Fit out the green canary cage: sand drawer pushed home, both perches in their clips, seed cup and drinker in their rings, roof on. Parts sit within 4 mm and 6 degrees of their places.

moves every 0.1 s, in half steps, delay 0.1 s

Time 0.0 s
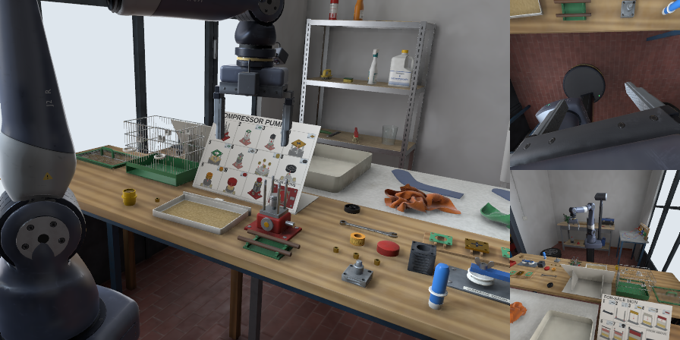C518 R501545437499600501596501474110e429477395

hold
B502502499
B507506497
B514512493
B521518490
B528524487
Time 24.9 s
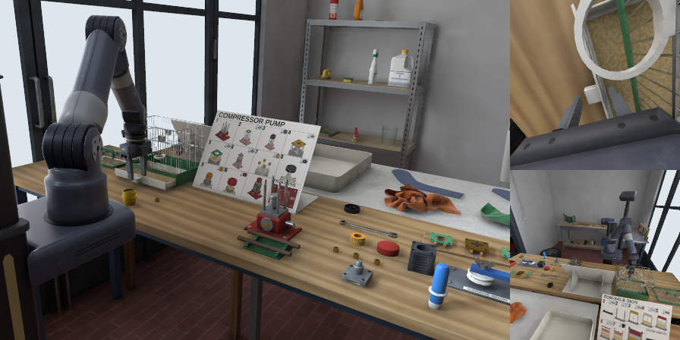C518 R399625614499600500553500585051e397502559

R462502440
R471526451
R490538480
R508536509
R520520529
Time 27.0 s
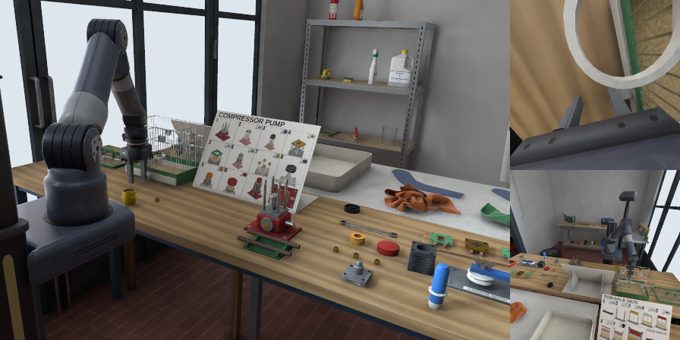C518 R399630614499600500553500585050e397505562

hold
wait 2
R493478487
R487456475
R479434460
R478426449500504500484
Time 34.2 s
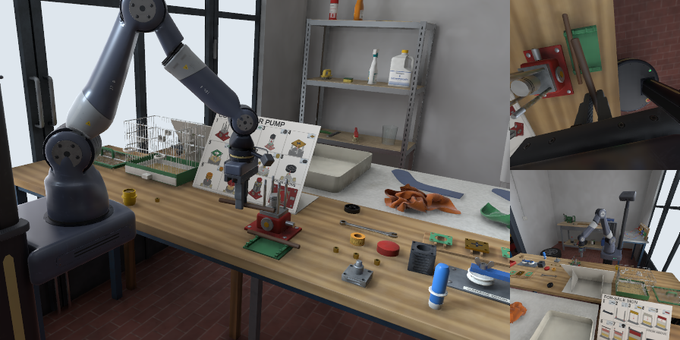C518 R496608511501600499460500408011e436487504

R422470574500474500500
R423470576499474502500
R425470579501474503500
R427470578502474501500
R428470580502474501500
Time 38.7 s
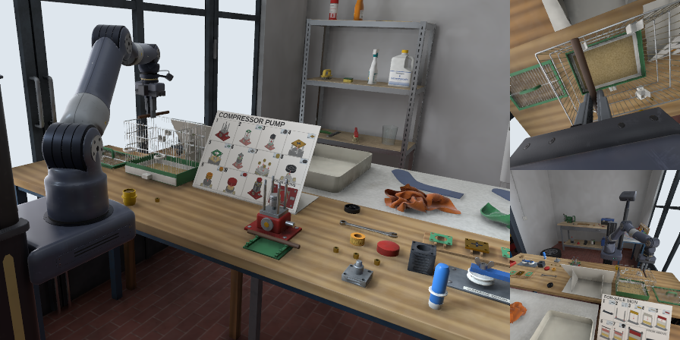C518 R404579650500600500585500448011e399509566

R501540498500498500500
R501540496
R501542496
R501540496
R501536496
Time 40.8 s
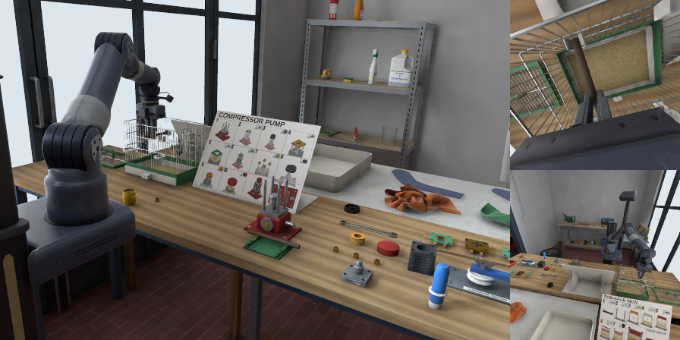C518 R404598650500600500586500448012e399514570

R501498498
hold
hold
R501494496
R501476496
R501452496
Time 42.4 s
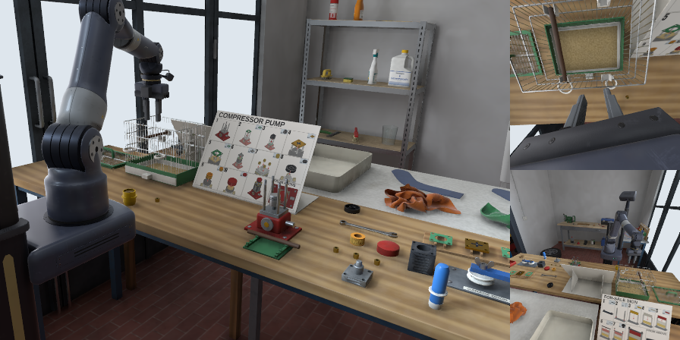C518 R413576620498600504595503470034e401488540

R543512405502476501500
R545516403502476501500
R547520406502476501500
R551524405502476501500
R552524409503476499500
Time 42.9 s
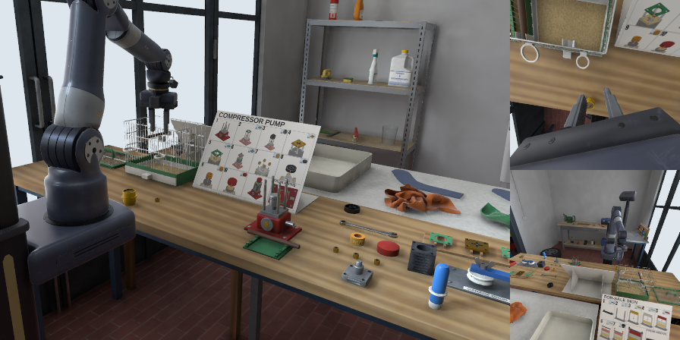C518 R425580594496600506600504493034e403481521

R554524408503476499500
R555522413502476501500
R558522416502476501500
R562524417502476501500
R566524418502474501500
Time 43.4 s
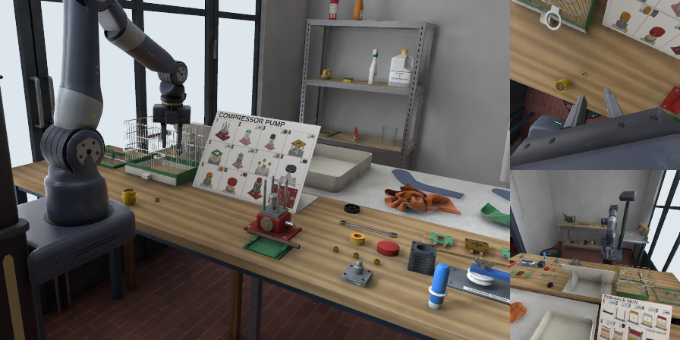C518 R440587570494599509599504516034e404478510

R570524419502474501500
R568524423502476501500
R572526424502476501500
R575526427503474499500
R578524432503474499500
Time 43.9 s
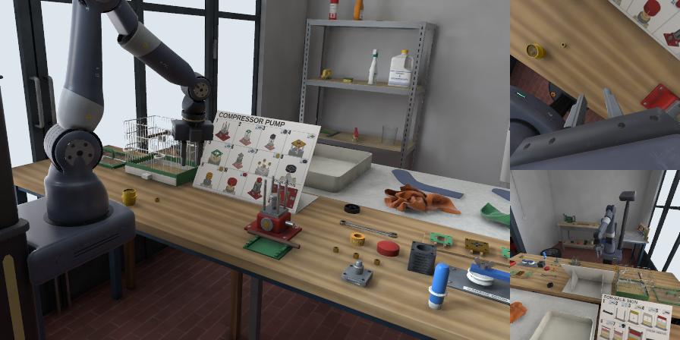C518 R458593548491599511592505538034e412479508

R581524431502476501500
R581524436502476501500
R583524438502476501500
R584524441502476501500
R588524442503476499500
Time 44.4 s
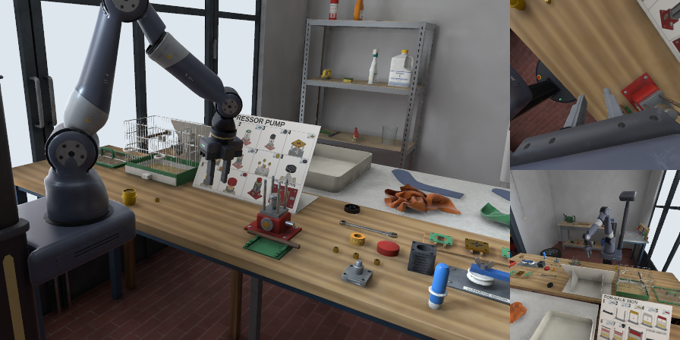C518 R480600531488599512581503558034e429484507

R589524444503476499500
R590524447502476501500
R592524449502478501500
R589524451504478499500
R584522453504478499500
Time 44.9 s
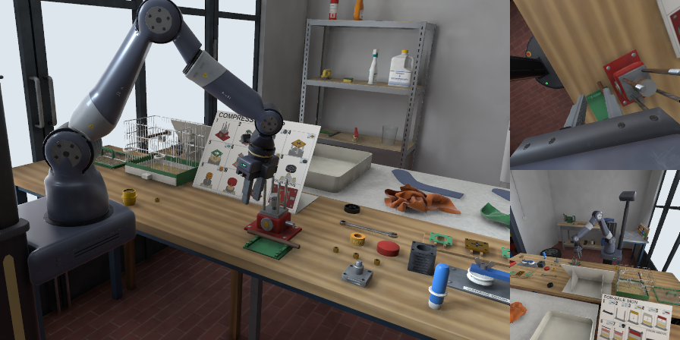C518 R505607516484598511566502575034e449495502

R580520458502480501500
R565516468500484500500
R540510479501490498500
R518504489501496498500
hold
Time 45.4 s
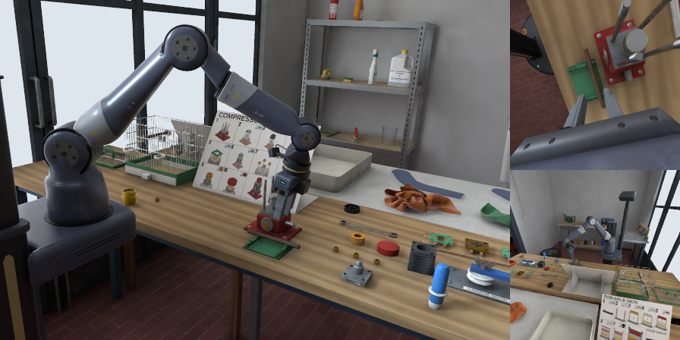C518 R523611506482598511553500585034e463508498

hold
hold
hold
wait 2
R497498501
R497498503
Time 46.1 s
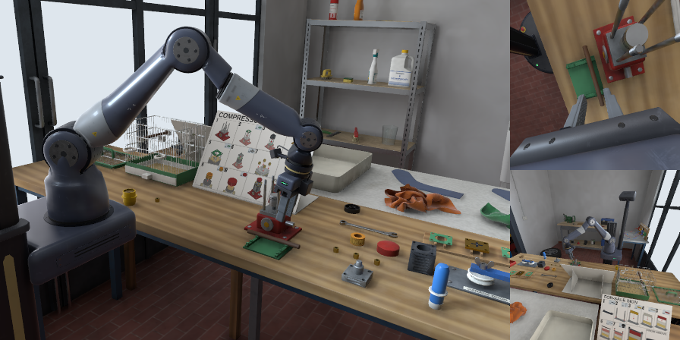C518 R524612505483598511552500585034e464509498

hold
hold
hold
R492522504
R489548509
R486568512500498500500
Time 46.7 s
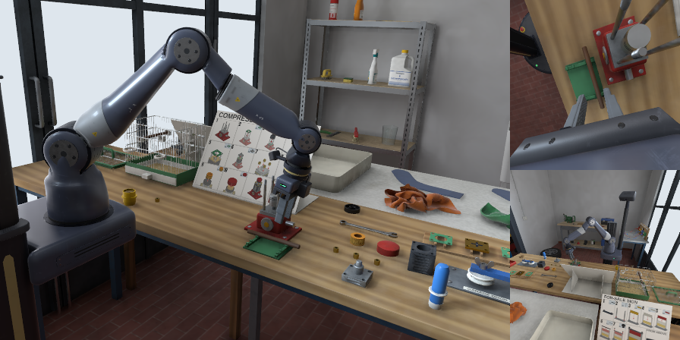C518 R523615506483598511552500585034e464509498

R484574512
R487562508
R490544505500500500500
R493522502
hold
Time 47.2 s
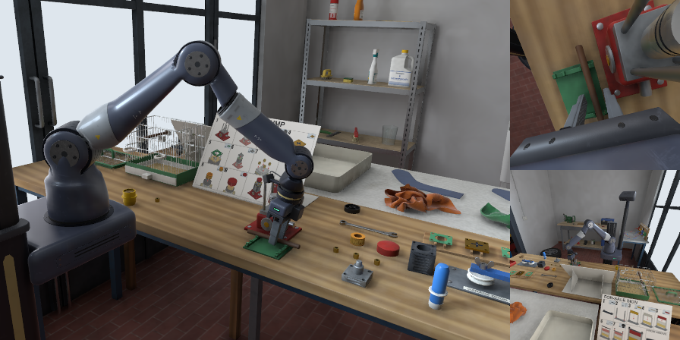C518 R520631509482598511552500586034e469516500

hold
R500498500500500500466
hold
hold
hold
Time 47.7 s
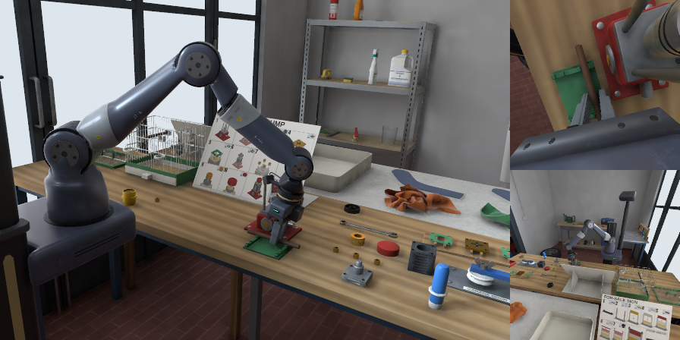C518 R520631509482598511552500586014e470516500

hold
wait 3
R497474501
R495448503
R487422508500504500500
R474410517500508500500
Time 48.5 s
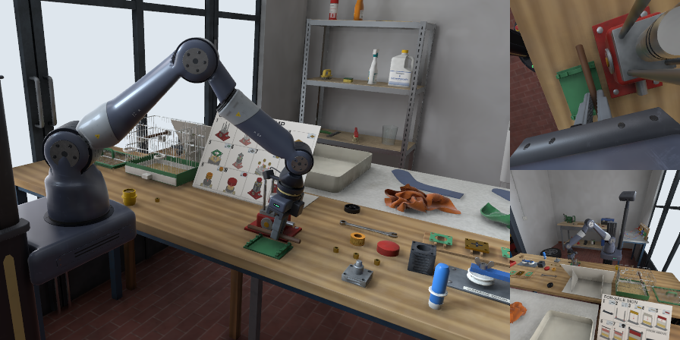C518 R520626509482598511552500586011e467513500

R462406526500512500500
R452408533500516500500
R449410536500516500500
R446410539500518500500
R442420544499520502500
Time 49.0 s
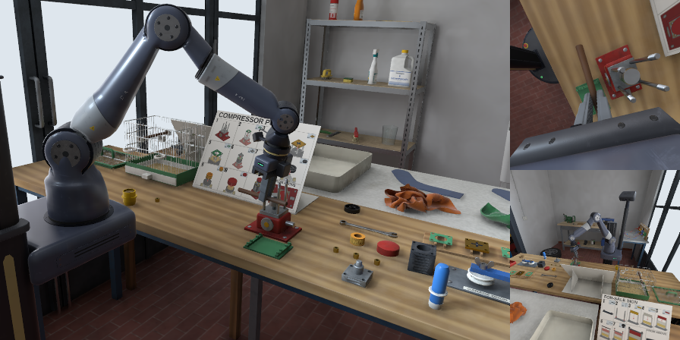C518 R510601516484598513562500579011e450496502

R436432551501522503500
R428454561502526501500
R423474570500528500500
R421484578500530500500
R423486578502530501500
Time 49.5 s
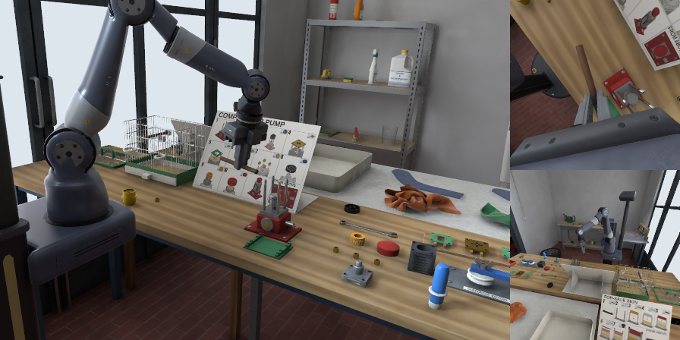C518 R492586531487598516578500563011e430484505

R427486578502530501500
R428486580502532501500
R430486581502530501500
R431486585500530500500
R434486588500532500500
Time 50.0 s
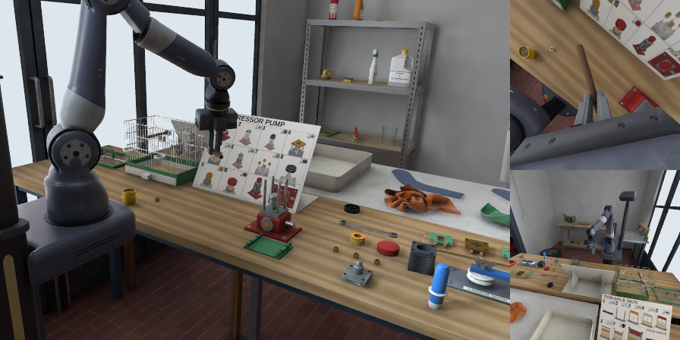C518 R471583553492598519592500538011e414480507

R437486587502532501500
R441486588503530499500
R443486593503530499500
R445486594502530501500
R447488594502530501500
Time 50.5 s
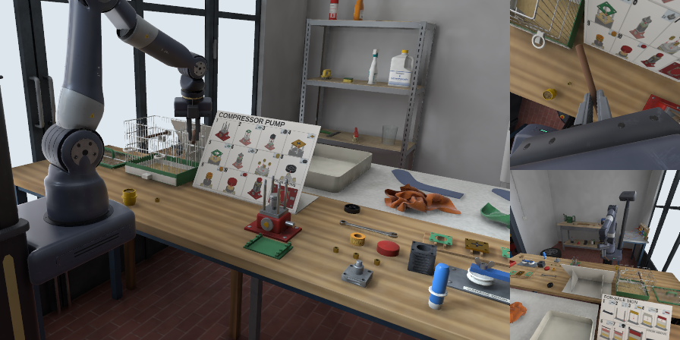C518 R454579577499598520600499510011e407479511

R451488596502532501500
R452488598502532501500
R455490597502530501500
R456492599502530501500
R460496601502532501500
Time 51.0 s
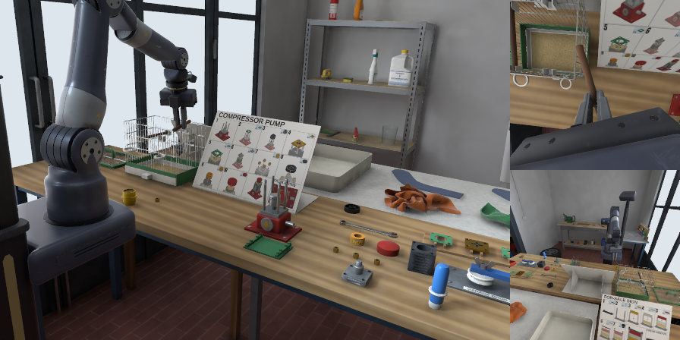C518 R440576603505598520598499481011e406482523

R462500599502530501500
R466504594502528501500
R469506591502526501500
R478508571502522501500
R485506546502514501500
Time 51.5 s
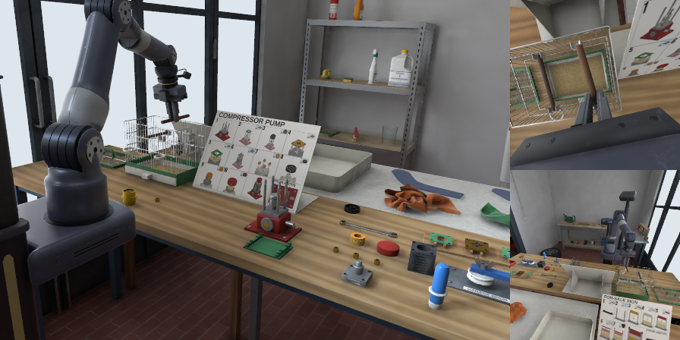C518 R430576630510598518589500455011e406490543

R495502522
R499500504501502498500
R501498496
hold
hold
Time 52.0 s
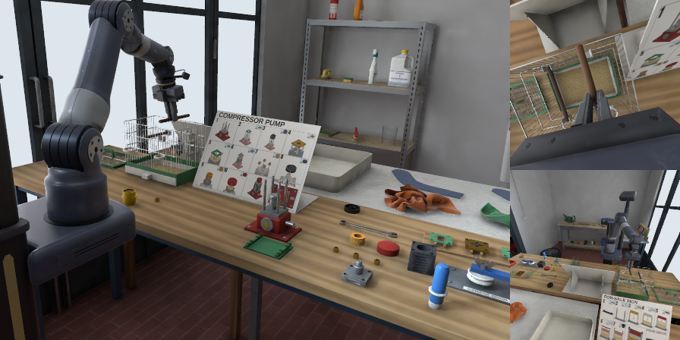C518 R428577637512598518586499449011e405494548

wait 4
R504498495
hold
hold
hold
R503516499499500502500
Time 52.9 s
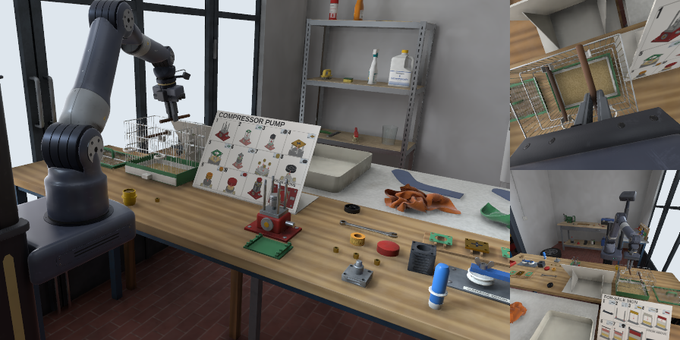C518 R428577636511598518586499449011e405494548

R502536501
R502546501
R501544498
R501536496
R501530496
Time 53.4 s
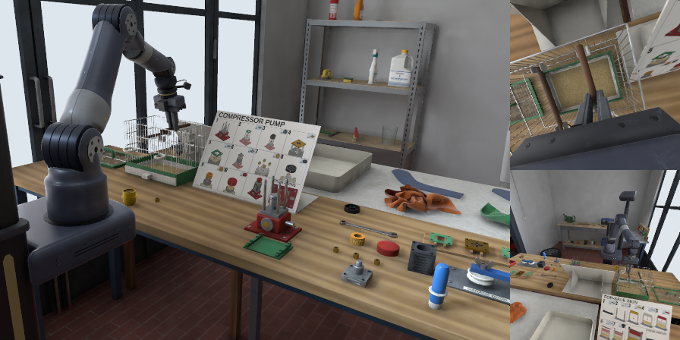C518 R429586637511598517586500449011e406496551

R501524498
R499520497
R499510497
hold
hold
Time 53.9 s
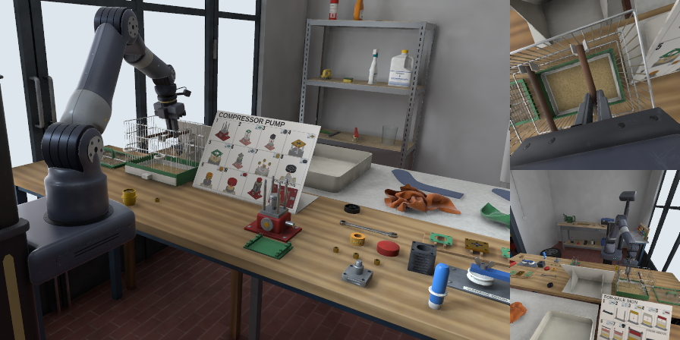C518 R428593637511598517586500449011e406498553

hold
hold
R501498498500500500515
hold
hold
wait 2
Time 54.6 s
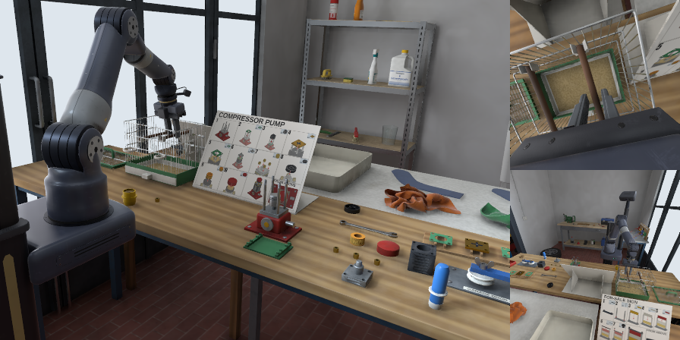C518 R428593637511598517586500449026e406498553

hold
R501474498
R500446494502502501538
R495424482502506501500
R488418465501514498500
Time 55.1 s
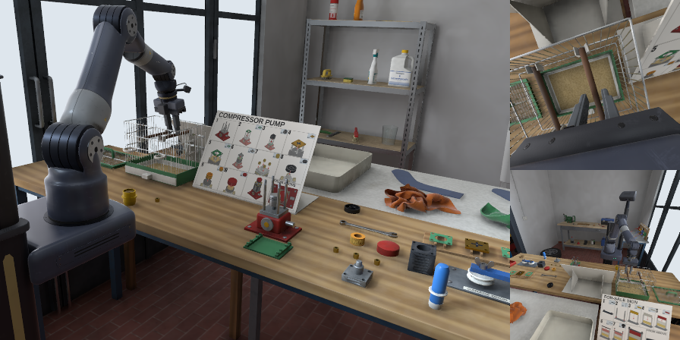C518 R428588637511598518586500448031e406496551

R477436440501524496500
R470466423503532497500
R468484416503536497500
R467494414501538496500
R468508414502536494500
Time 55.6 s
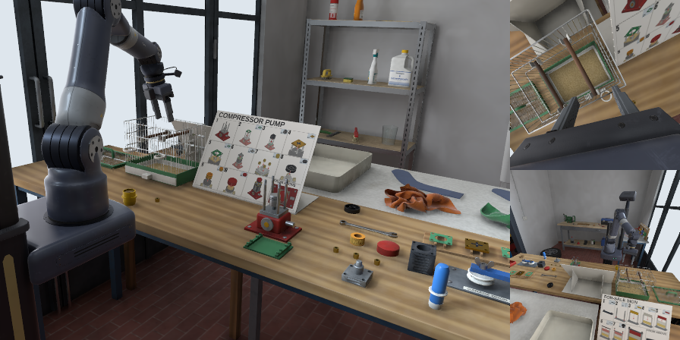C518 R422574621517597516571499429064e400485534

R466522416504536495500
R466544416503536497500
R469560419501534496500
R469568419501534496500
R468566421503534497500
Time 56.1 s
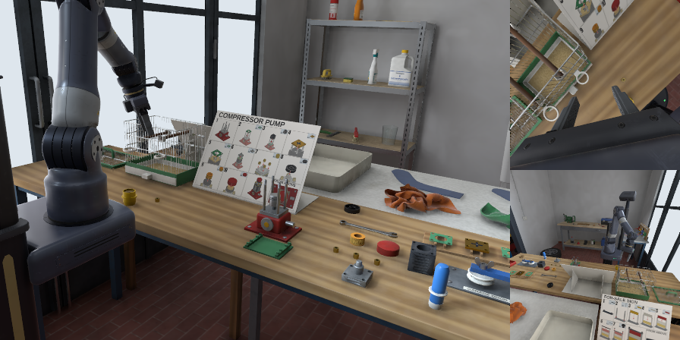C518 R413584598527596511543498410064e395481522

R467570418503536497500
R467568420503534499500
R467564425503532499500
R470560428503532499500
R478546445501526498500
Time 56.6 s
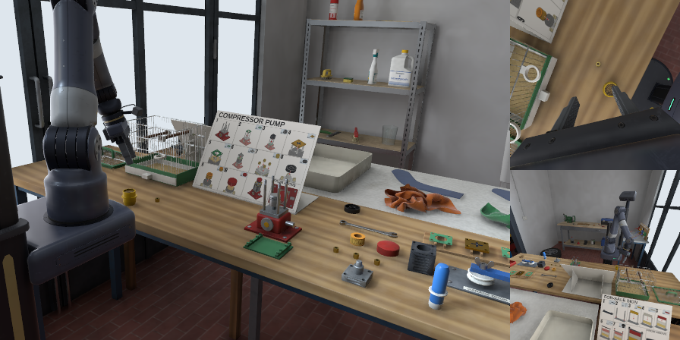C518 R404602576532595504512500401064e391481522

R485532462501516498500
R492516479500508500500
hold
R503500499
hold
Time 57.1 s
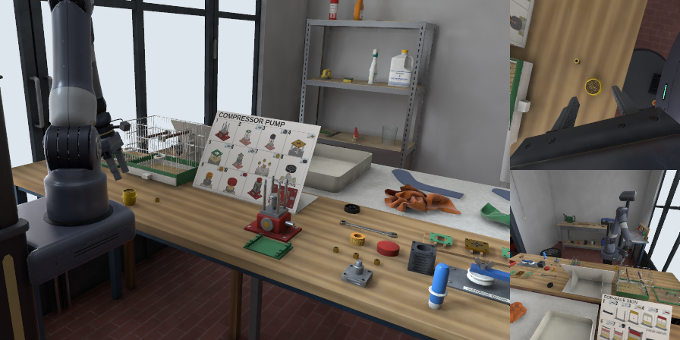C518 R400610568534594500499500400064e389482526

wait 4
R500500500
hold
hold
hold
R508520502
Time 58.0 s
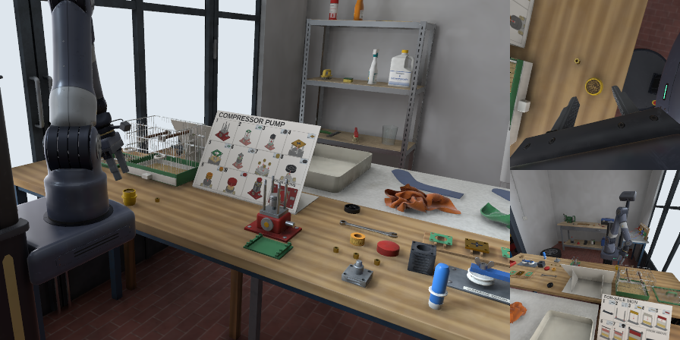C518 R400610568534594500499500400064e389482526

R513540504
R517554505501502498500
R518558504
R516552501500500500500
R515536499
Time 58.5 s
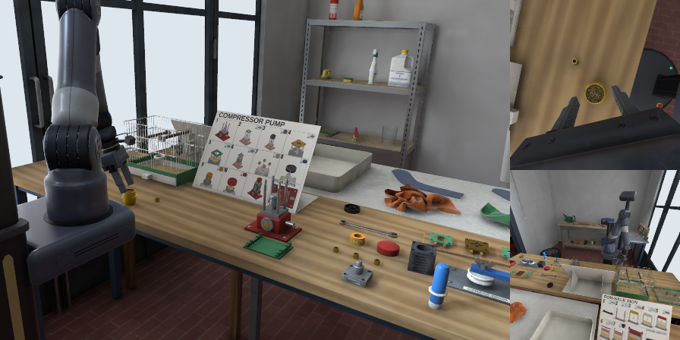C518 R404622569535594499498500400064e388488539

R509518499
hold
hold
R501498498500500500471
hold
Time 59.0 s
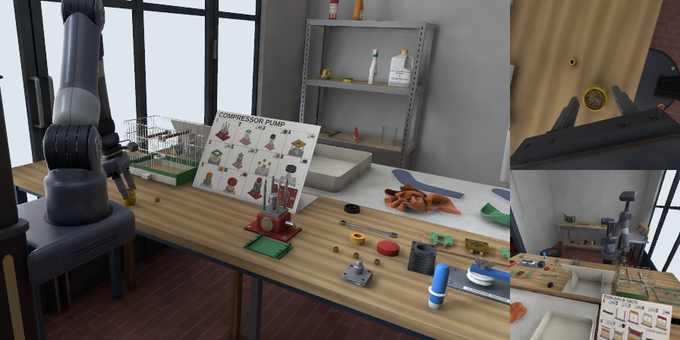C518 R405626569535594499498500400062e388491544

hold
hold
hold
hold
R501500498500500500495
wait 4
R503474499
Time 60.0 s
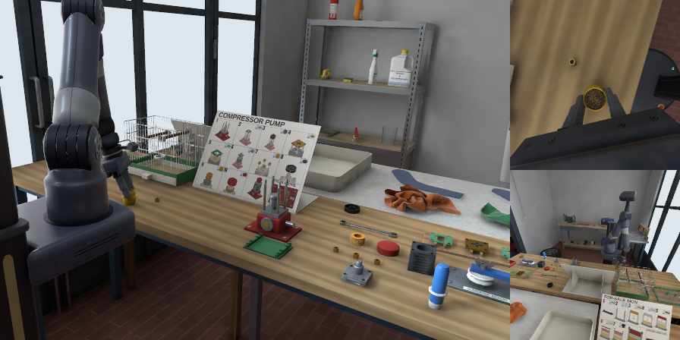C518 R405626569535594499498500400039e388491544

R501446503502498501500
R495424515502490501500
R490412532500482500500
R484416551498474499500
R478424562501466498500
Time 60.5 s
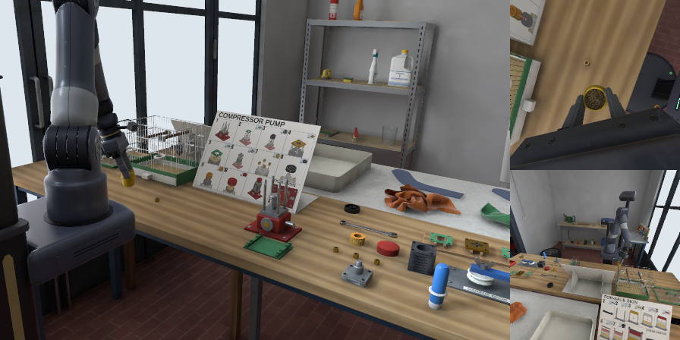C518 R404609574534594503508500400039e390483529

R476442568501464498500
R476458570500464500500
R476472570500462500500
R476474570500462500500
R476472570502462501500
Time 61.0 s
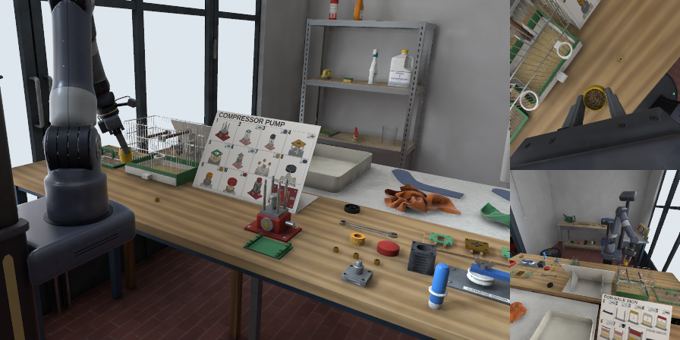C518 R397596593532594514542500409039e389482525

R476474568502464501500
R476478568500464500500
R474480569500462500500
R474484567500462500500
R476488568502462501500
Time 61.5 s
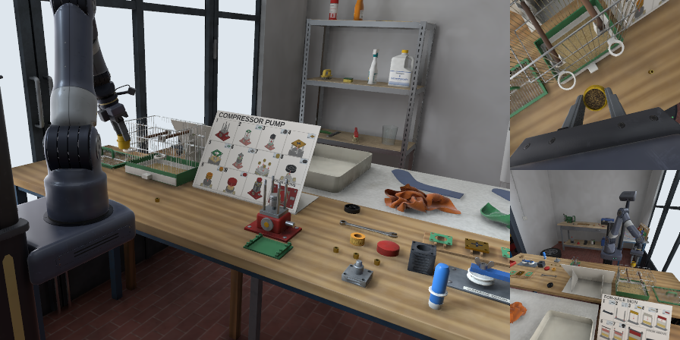C518 R389590612524594524570500429039e388484531

R483498568502466501500
R489504568500470500500
R501512555500482500500
R513516538
R512510516502498501500
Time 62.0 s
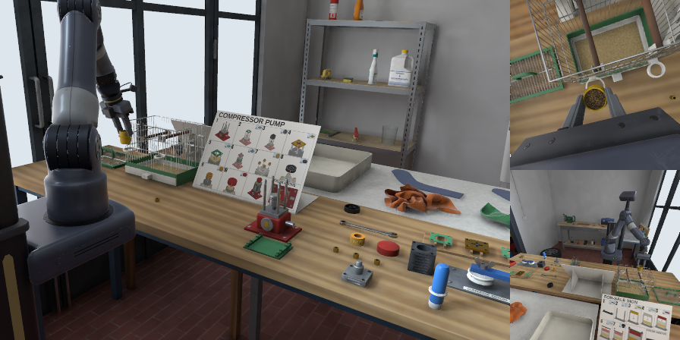C518 R387591629518594529586500448039e387489542

hold
hold
R501498498
hold
hold
hold
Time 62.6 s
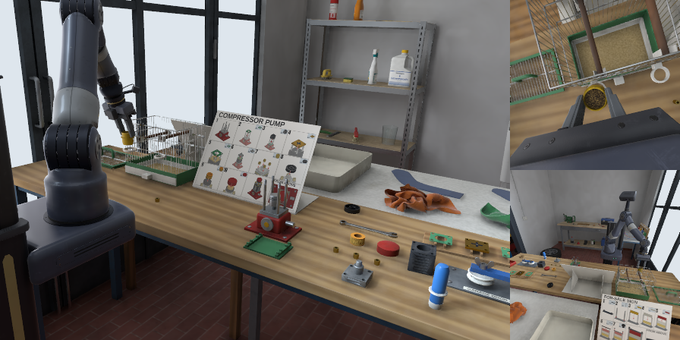C518 R387592631517594530586500449039e387491544

hold
hold
R501498496
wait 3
R505510504500502500500
R508524509
R506528506498502499500
R502524501
R501522498
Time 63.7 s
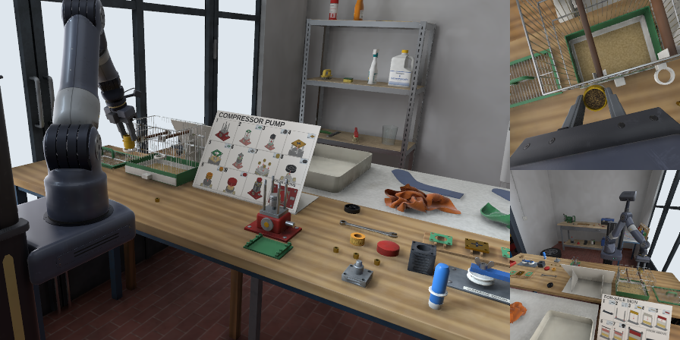C518 R388596632518594529585500448039e387493547

R501524496
R501524496
R501522496
R501512496
hold
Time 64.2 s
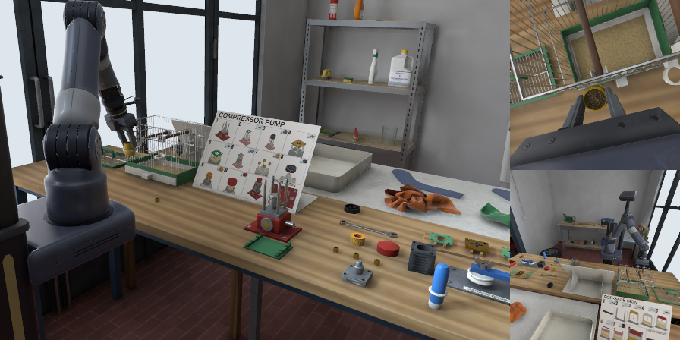C518 R388603632518594529585500448039e387495550

R501500496500500500500
hold
hold
R501500496500500500516
hold
hold
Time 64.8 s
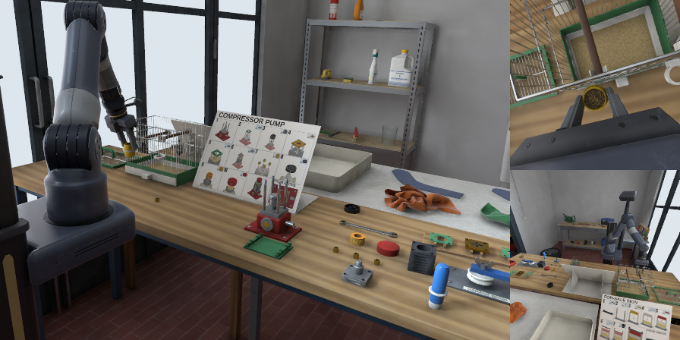C518 R388603632518594529585500448047e387495550

hold
hold
hold
R497484495
R495468490
R494456486
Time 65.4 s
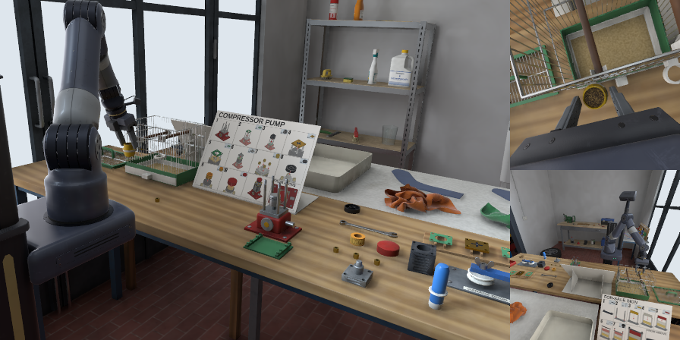C518 R388601632518594529585500448055e387495550

R493454483
R494460486
R497472491
R499484496
hold
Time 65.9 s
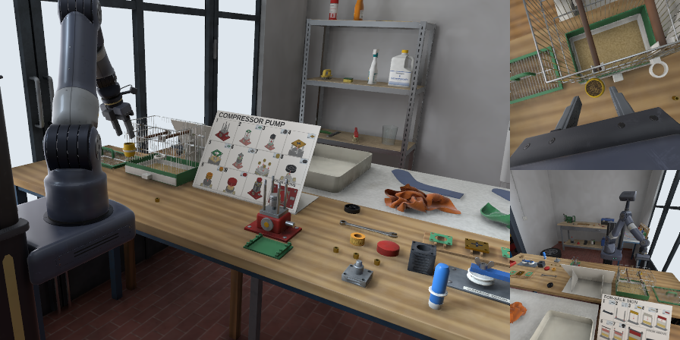C518 R386592629518594530585500448055e387490543

hold
hold
B500498500
B498493500
R501498496 B496485500
R502496494500500500500 B494477500
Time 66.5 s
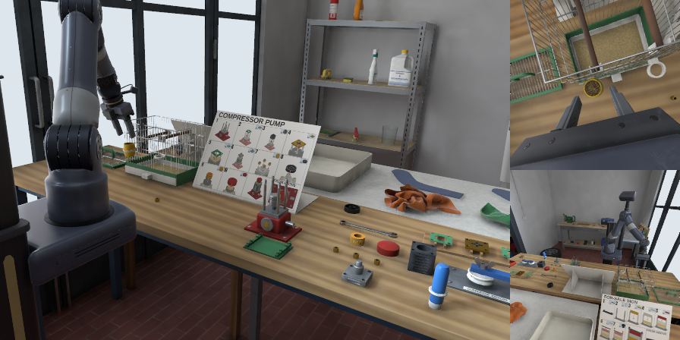C518 R387592628518594529585500448055e388490542

B492470501
B491463501
B490457501
B488450501
B486445501
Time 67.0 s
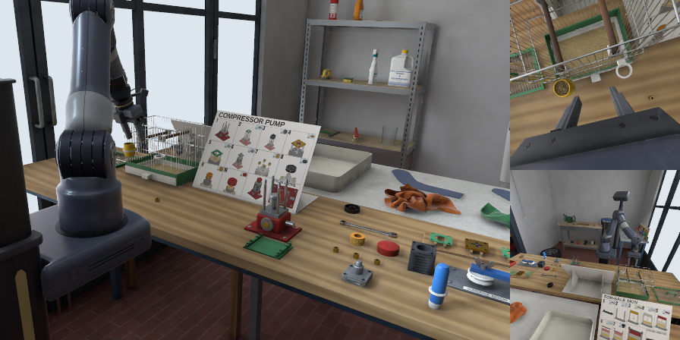C518 R401592613518594529585500448055e400490529

B485441501
B484437501
B483434501
B483433501
B483432501
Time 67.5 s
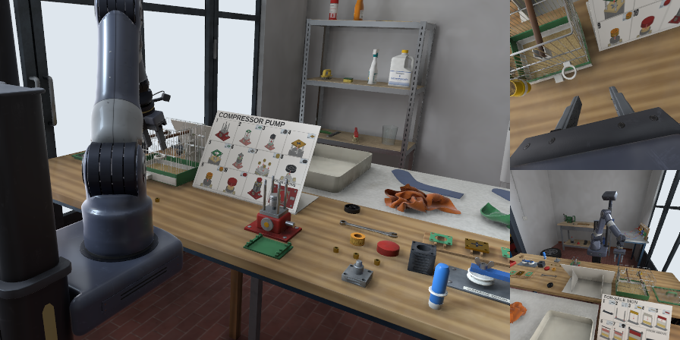C518 R425592588518594529586500448055e424490504

B483431501
B483431501
B483434501
B484437501
B485441501
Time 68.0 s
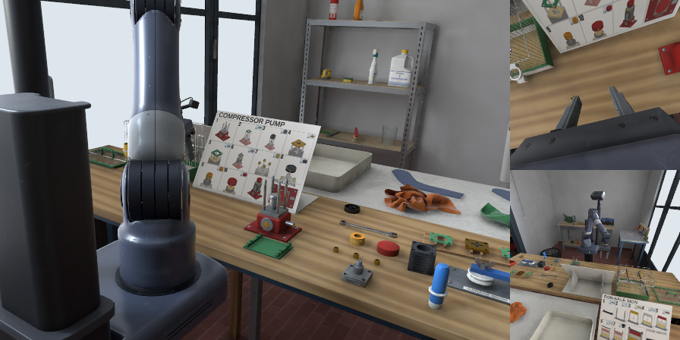C518 R449592564518594529586500449055e451490477

R500500500 B486443501
B487449501
B489455501
B490461500
B492467500
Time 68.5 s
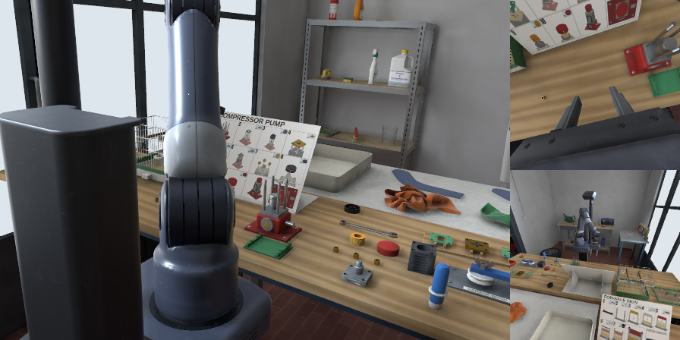C518 R472592541518594530586500449055e472490456

B494475500
B496483501
B497490501
hold
hold
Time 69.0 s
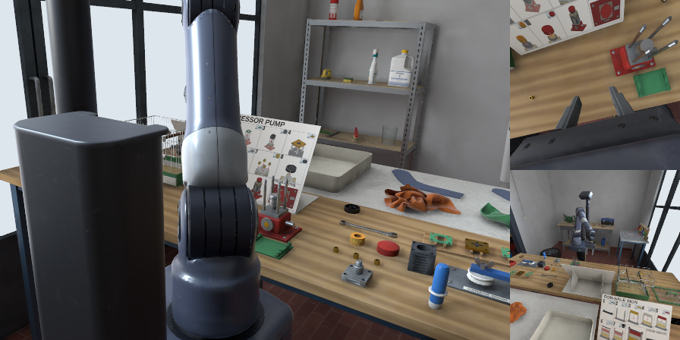C518 R479592533518594530586500449055e481490447

hold
hold
hold
R520500483
R542502467
R566502450
